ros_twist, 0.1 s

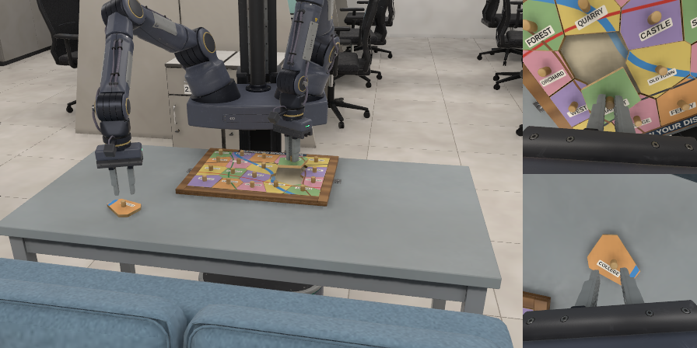R 581 -333 835, 0 1 -100, 16 -99 -1, 29. L 371 110 837, 0 1 -100, -67 -74 -1, 12. Base. Camera 1870 70 1450, -91 -3 -41, -3 100 -2

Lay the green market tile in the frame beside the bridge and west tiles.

right_twist: {linear: {x: 0.008, y: -0.011, z: -0.016}, angular: {x: 0.00, y: 0.00, z: 0.00}}
right_gripper: {position: 0.029}
left_twist: {linear: {x: -0.006, y: -0.006, z: -0.020}, angular: {x: 0.00, y: 0.00, z: 0.00}}
left_gripper: {position: 0.009}
cmd_vel: {linear: {x: 0.000, y: 0.000}, angular: {z: 0.00}}
